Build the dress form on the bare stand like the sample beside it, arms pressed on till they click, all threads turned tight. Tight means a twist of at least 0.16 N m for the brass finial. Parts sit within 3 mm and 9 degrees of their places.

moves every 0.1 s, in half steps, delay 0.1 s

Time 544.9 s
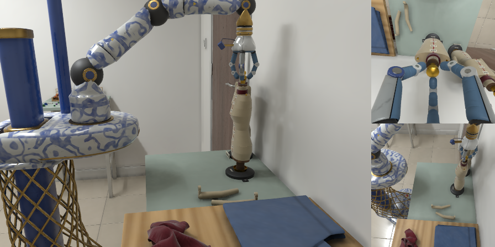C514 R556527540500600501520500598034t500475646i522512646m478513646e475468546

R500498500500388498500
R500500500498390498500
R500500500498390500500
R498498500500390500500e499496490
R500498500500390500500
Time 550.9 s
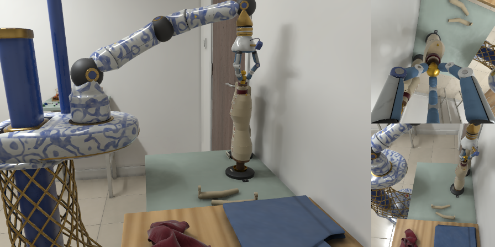C514 R556527540500600500401500511026t500479646i518511647m482510646e479482559

Rt500497499i502501499m497502499
hold
Rt500499500i503501500m498501500
Rt500499501m498501501
R500498498500490498500t500499501
R498498498500450498500t500498501
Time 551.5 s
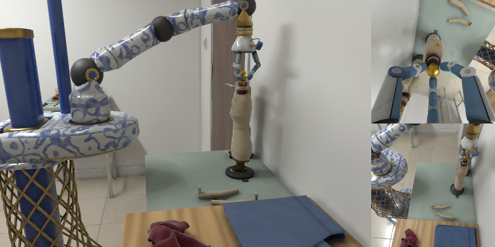C514 R556528540500600500400500510032t500476646i521512646m479512646e479482559

R498500500500412500500m499501500
R498500500500392500500
R500500500500390500500
R500498500500388498500e497490496
R500498500500390498500
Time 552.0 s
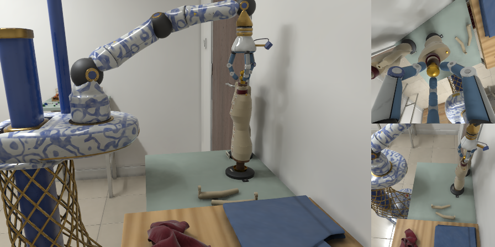C514 R556528540500600500426500433034t500475647i521513646m478513646e478479558

R500500500500390498500
R500498498500390498500
R500498498500388500500e497492490
R500498500500388500500
R500500500500390500500
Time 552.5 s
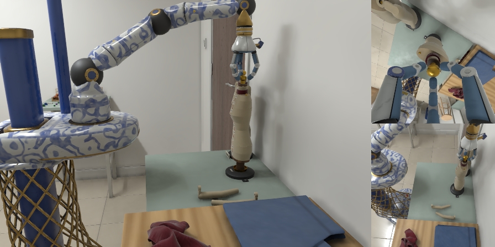C514 R556527540500600500519500402034t500475647i521513646m478513646e477476556

R498500500500390498500
R500500500500388498500e495488493
R500500500500388498500
R500500500500390500500
R498498500498390500500
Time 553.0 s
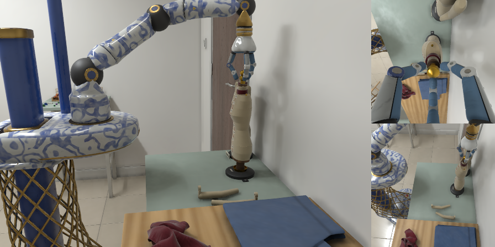C514 R556528540500600501594500465034t500475647i521513646m478513646e476472553

R500498500498390498500e497492492
R500498500500390498500
R500500500500390500500
R500500500500388500500
R500498500500388500500e500492488
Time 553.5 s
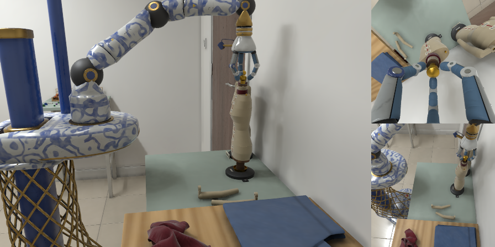C514 R556528540500600500579500561034t500475647i521513646m478513646e475470549

R500498500500390500500
R500500500500390500500
R500500500500390498500
R500498500500388498500
R498500500500388498500e497494490
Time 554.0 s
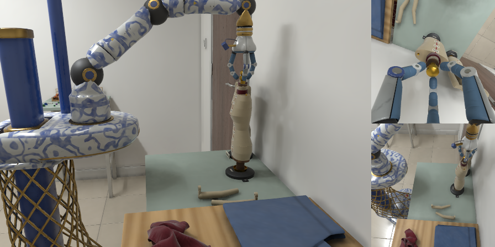C514 R556527540500600501490499599034t500475647i521512646m478513646e475467545

R500500500500390498500
R500500500498390500500
R500498498498388500500
R500500500500398500500
R500498500500440498500
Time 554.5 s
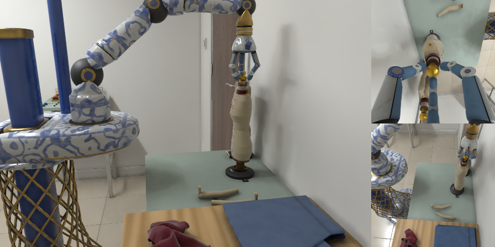C514 R556528540500600500410500544034t500475647i521512646m478513646e475466541

R498498500500480498500
hold
R500500500
Rt500504500i498499500m502498500
Rt500505500i496498500m503498500
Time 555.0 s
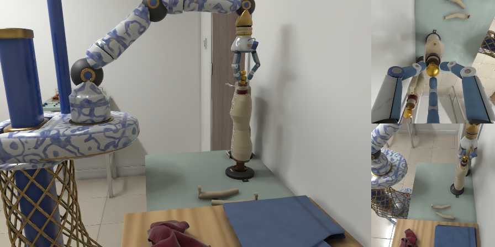C514 R556527540500600500404500527034t500475647i521512646m478513646e474465540

Rt500505500m503498500
Rt500505500i496498500m504498500
Rt500500499i496498500m504498500
Rt500500499i500499500m504498500
Rt500502499i500499500m499500500
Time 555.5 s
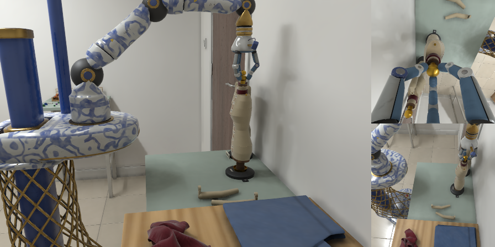C514 R556527540500600500404500528025t500479647i517511647m483510646e474465540

Rt500512496i488493494m510494495
Rt500518492i479488488m518489489
Rt500518491i479488487m520489488
R500500500500508500500t500517492i480488488
R500500500500542500500
R498500502500578502500m518489489e500506518
R498500502502594502500
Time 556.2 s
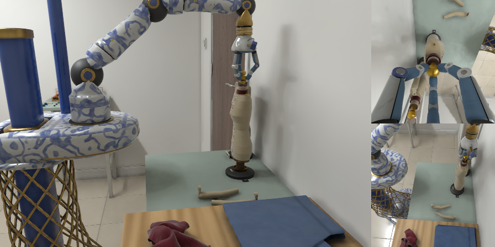C514 R556528540500600500408500539021t500481646i516510646m485509646e474465540

R500500502500596500500t500519491i478487486m521487487
R500500502500596500500t500521489i475485483m523486484
R500500502500596502500t500523488i473484481m526484482
R500500502502596502500e502512516
R500500502502596500500
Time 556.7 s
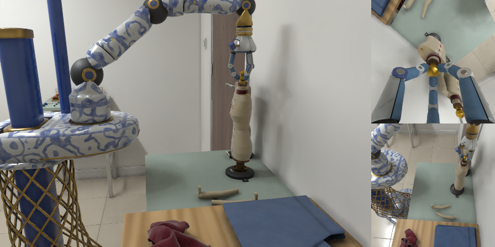C514 R556528540500600500471500596020t500481646i516509646m485509645e475467544

R500500502500598500500
R500500502500598502500
R500500502500596502500
R500500502502596500500
R500500502502596500500e502510516
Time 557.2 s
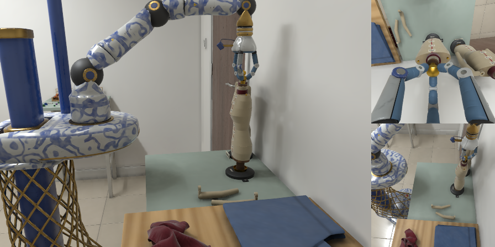C514 R556528540500600500557500582020t500481646i516509646m485509645e475469548

R500500502500592500500
R500500502500578500500
R500500502500564500500
R502500502500556500500
R502500502500554500500
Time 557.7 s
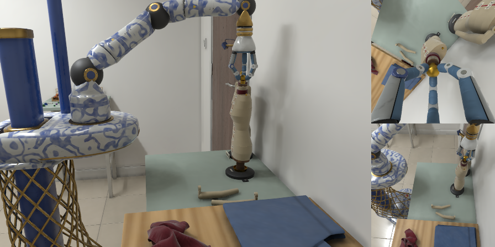C514 R556528540500600500598500521020t500482646i515510646m485509645e475471551

R500500502502552500500
R502500502502554500500
R502500500500554500500e503510508
R502500500500554500500
R502500502500554500500
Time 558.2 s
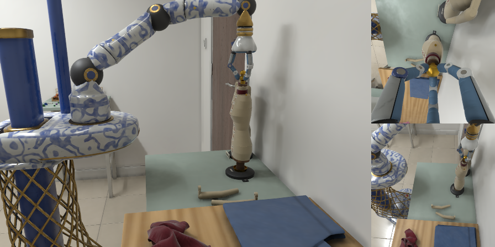C514 R556528540500600500596500471020t500482646i516509646m485509645e476473552

R502500502500554500500
R502500502500554500500m523482483
R502500502500552500500
R502500502500538498500i470488481m521481483
R504500502500526498500
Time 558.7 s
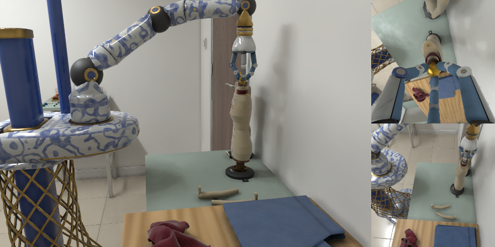C514 R556528539499600500571501430020t500481646i518507646m488511645e476474553

R500500500500500500500i469489480m520479483
hold
hold
hold
Rt501523488i469489480m519479483
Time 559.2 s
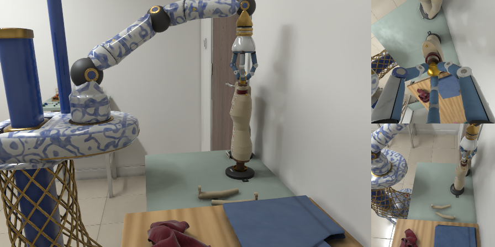C514 R556528539500600500567500426020t500482646i518508646m487511645e476473554

R502500502500500500500
hold
Rt501523488i468489480m519478483
R500500500500516500500
R500500500500536500500
R500500502500538500500t501523488i468491480m519477483
R500500500500488500500
Rt501522488i466493480m518475483
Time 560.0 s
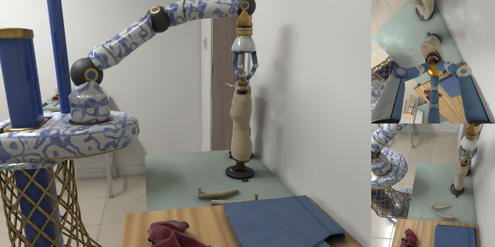C514 R556528540500600501554501416020t500482646i518506646m487512645e476474554

hold
Rt501522488m519476482
Rt501522488
Rt501522488m520475482
Rt501522488i467492480
R498500498500508500500t501522488
R498500498500530500500t501522488m519475482
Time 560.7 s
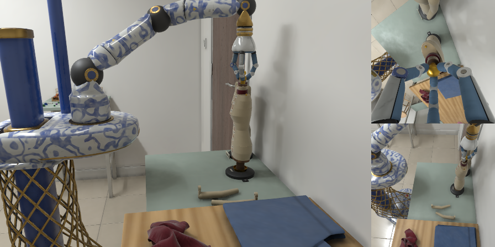C514 R556528540500600501563501423020t500482646i517508646m486510645e476473553

R498500498500548500500t501522488i467493480
R498500498500554500500t501522488m518474482
R500500500500480500500t501522488i465496479m517473482
Rt502522488i464498479m515471482
Rt502522488
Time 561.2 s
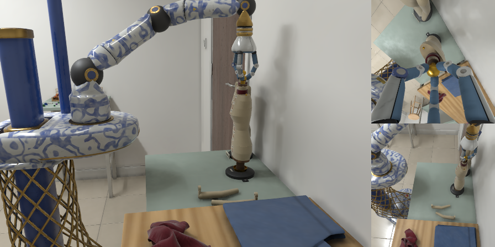C514 R556528540500600501556501417020t500482646i517507646m485511645e476473553

Rt502522488m519473482
Rt502522488i467496480m519473481
Rt500488500i506503499m494504499
Rt500484502m494503499
Rt500482503i506504499m494503499
R498498500t500481502i506504499m492505500
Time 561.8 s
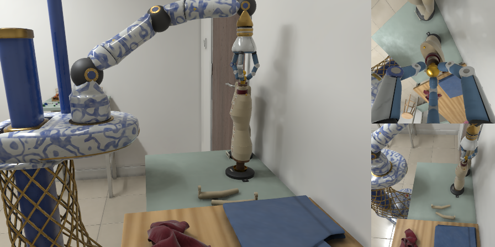C514 R556528540500600501557501418034t500470647i520509645m481512644e476473553

Rt500483500i506505501m495503501
Rt500484499i503503502m497501502
Rt500486498
Ri499500501
hold
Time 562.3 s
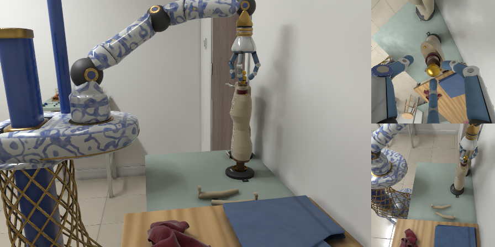C514 R556528540500600501556501417060t500445647i526514646m475515646e476473553

hold
R500476500
R500452500
R497440494500496500500
R490450485500490500500
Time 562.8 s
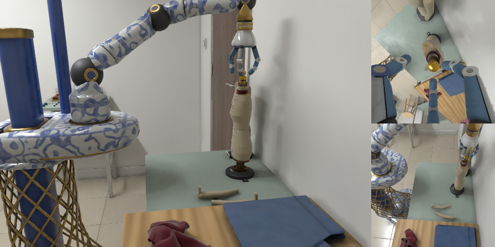C514 R556523540500600501557501417061t500442646i525514646m475515646e476472551

R478498469500480500500e481480508
R463550455500472500500e469476524
R456580446500468500500e467476522
R453588442500466502500e474478511
R453588442500466502500e483484504
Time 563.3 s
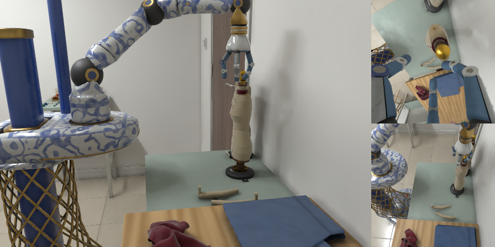C514 R548529529500600501573501432061t500442646i525514646m475515646e471467553

R455588444500468502500
R454586446500468500500
R454586446500466500500
R454588446498466500500
R454588446498468502500e514506486
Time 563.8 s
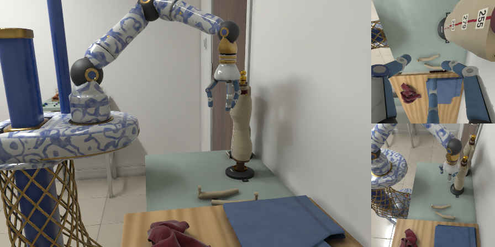C514 R535553514498600502591502458061t500442646i525514646m475515646e468463551

R454588448500468502500e520510482
R454590448500466502500e523512475
R454590448500466500500e524514469
R454588450498468500500
R454590452498468500500
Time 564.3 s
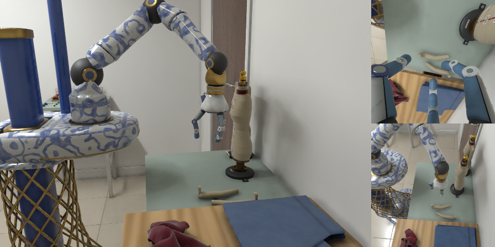C514 R523577500497600501599503487061t500442646i525514646m475515646e474466544

R456592452500468500500
R463590459500472500500
R470588468500480500500
R482584482500488500500e536548468
R491580491500494500500e535552476
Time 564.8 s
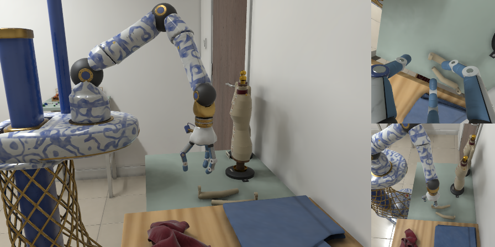C514 R513601490497600500599503511061t500442646i525514646m475515646e483474532

R499568496
R498552498
R498528500
hold
hold
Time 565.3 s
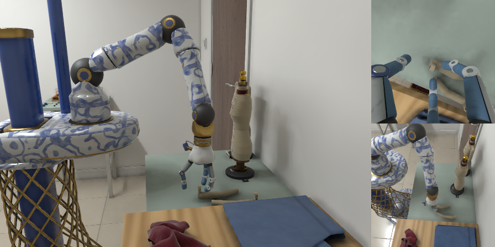C514 R512615489496600500599504513061t500442646i525514646m475515646e490484527

hold
hold
hold
R500500500
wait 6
R500502500t500499500
R500506500
R500510500
R500510500
R500510500
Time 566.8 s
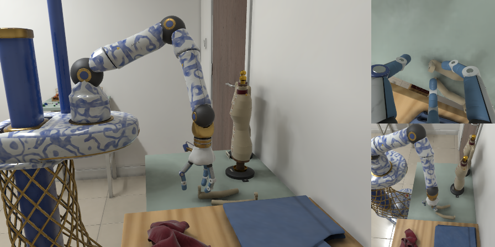C514 R512616489497600500599503513061t500442646i525514646m475515646e490485526

R500510500498500500500
R500510500
R500510500
R500510500
R500510500
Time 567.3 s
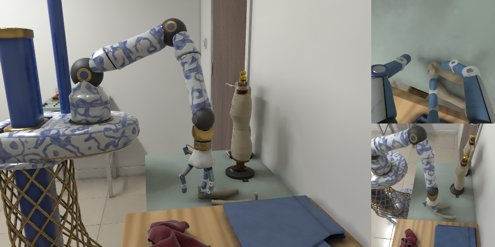C514 R512619489497600499599504513061t500442646i525514646m475515646e491487526

R500510500
R500510500
R500510500
R500510500
R500510500
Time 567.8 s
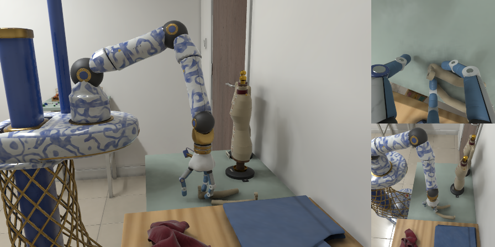C514 R512622489497600499599503513061t500442646i525514646m475515646e492489525

R500510500
R500508500
hold
hold
hold
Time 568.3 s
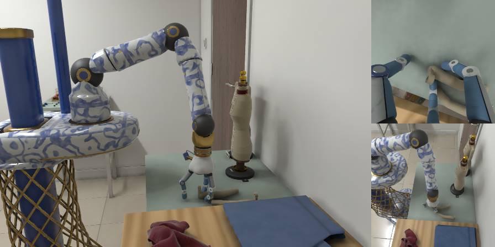C514 R513624489497600499599503513060t500442646i524514646m476514646e492491524

Ri499500500m501499500
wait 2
Ri499499500m501499500
hold
Ri499499500m501499500
Ri499500500
Ri499500500m501500500
Rm501500500
Ri499499500
Rm501499500
Ri499499500
Ri499499500m501499500
Rm501499500
Ri499500500
Ri499500500m501500500
Rm501500500
Ri499499500
Rm501499500
Ri499499500
Rm501499500
Ri499500500
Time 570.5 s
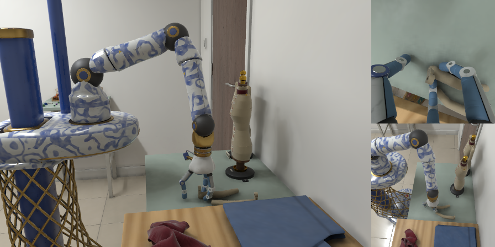C514 R513624489497600499599503513054t500442646i520511646m480511646e492491524

Rm501500500
hold
Ri499499500
Rm501499500
hold
Ri499500500
Ri498500500m502500500
hold
Ri498501500m502501500
hold
hold
Ri498500500m502500500
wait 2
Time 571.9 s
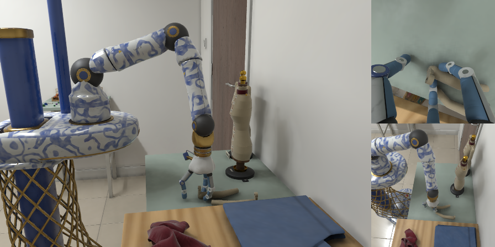C514 R512624489497600499599503513052t500442646i518511647m481511647e492491524

R500490500500500498500
R502478500503500494500
R504470499503500490500
R504468499501500490500
R506462501501500488500
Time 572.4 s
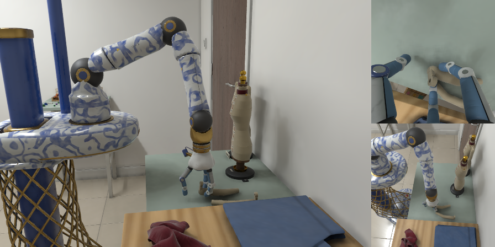C514 R513620489502600500599498513052t500442646i518511647m481511647e491486521

R512456501502500484500e473452476
R516452500502500482500
R520450502504500484500
R524448503504500484500
R528446503502500482500
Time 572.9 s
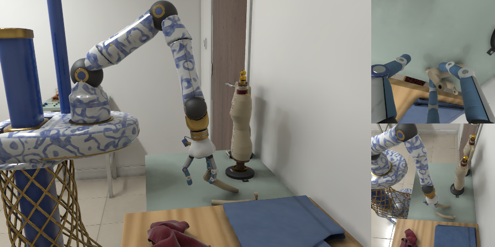C514 R518607489516599502598484513052t500442646i518511647m481511647e483474515

R530446504502500484500
R532448504502500484500
R533448506502500486500
R532448504502500486500
R532454504503500488500
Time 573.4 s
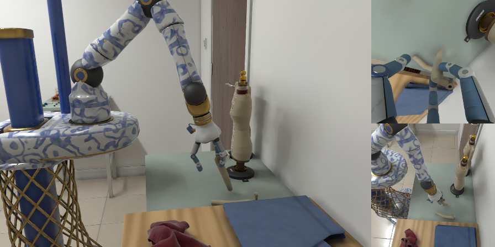C514 R526593491529596504595470512052t500442646i518511647m481511647e475464512

R526462503503500490500
R516478502501500494500
hold
hold
hold
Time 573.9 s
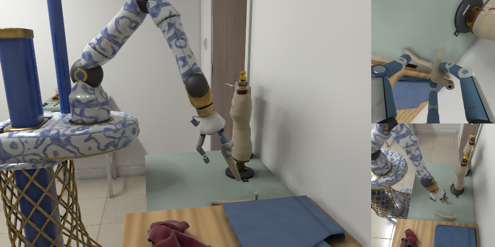C514 R531587491535594504593465512052t500442646i518511647m481511647e471460512

Ri496497500m504497500
Ri495496499m505496499
Rm505497499
Ri495499499m505499499
Rm505501499
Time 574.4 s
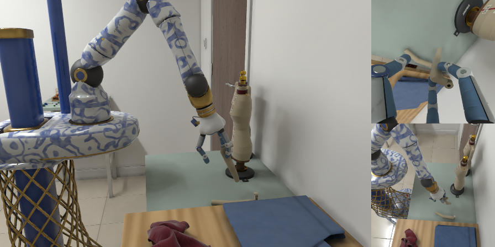C514 R531587491535594505593465512050t500442646i518508648m482509648e471460512

hold
hold
hold
hold
R502492502500494500500
R503486504500488502500
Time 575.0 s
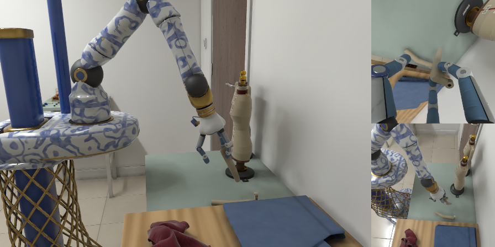C514 R531587491535594505593465512050t500442646i518509648m482510648e471460512

R505480507500482504500
R505476507497478506500
R507470509497472508500
R507466511497468510500
R509462511497466512500
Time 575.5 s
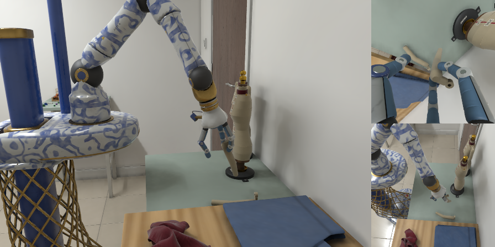C514 R532581493530595509591469529050t500442646i518509648m482510648e470459517

R508460513495464509500e499498526
R510460513495464509500
R510460515493464509500
R510460513493462509500
R508458513493462507500
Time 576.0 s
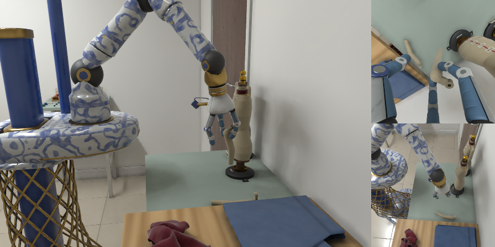C514 R534571497517598512579479558050t500442646i518509648m482510648e470458522

R508458513493464507500
R508460515491464507500
R510462515491464507500
R510460515491464507500
R508460515489464505500
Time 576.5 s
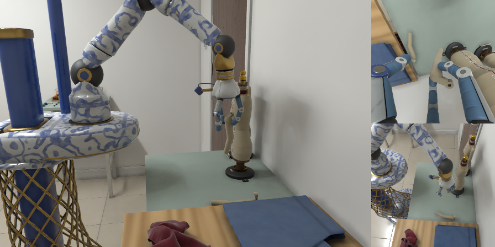C514 R536560500507599509556489582050t500442646i518509648m482510648e468456525

R508460515489462505500
R508460515489462505500
R510460513490464503500
R510460515490464503500
R512462518490464503500
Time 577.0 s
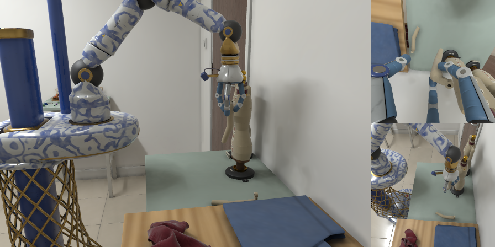C514 R538550504501600500525499597050t500442646i518509648m482510648e466455528

R520464519490464501500
R526468515490468499500e506506515
R540478515492476499500
R552492519496484500500
R555502515498492500500
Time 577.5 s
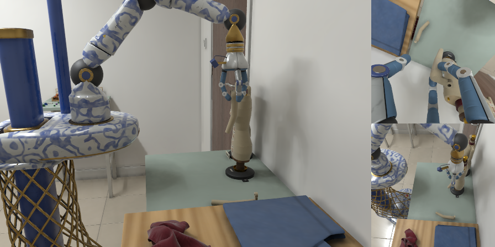C514 R545541508501600492495508600050t500442646i518509648m482510648e467456531

R547506510
R528504505
hold
hold
hold
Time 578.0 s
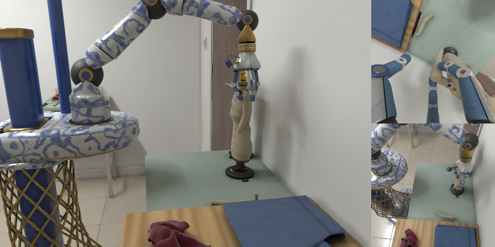C514 R554542510501600491492509599050t500442646i518509648m482510648e475463531

R506500513
R511500524498500500500
R513502528496500500500
R513502528496502500500
R513500528496502500500
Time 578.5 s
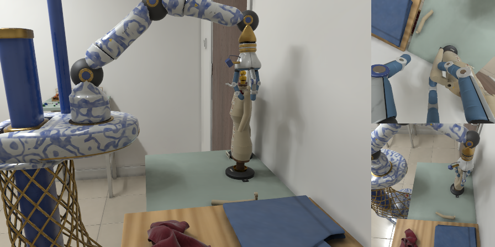C514 R556542513502599490492510599050t500442646i518509648m482510648e475464533

R511500526
R507502521498500500500
R505506511
R503506504
R500506500
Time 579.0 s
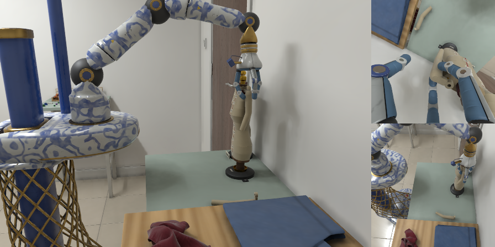C514 R558542520502599487493513599050t500442646i518509648m482510648e477467536

R498504500
R496502500
R498502500
R502502500
R504502500
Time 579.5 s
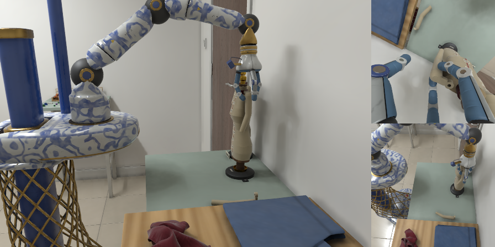C514 R558544520502599487493513599050t500442646i518509648m482510648e477467536

hold
R500500500
R498502500
R496502500
hold
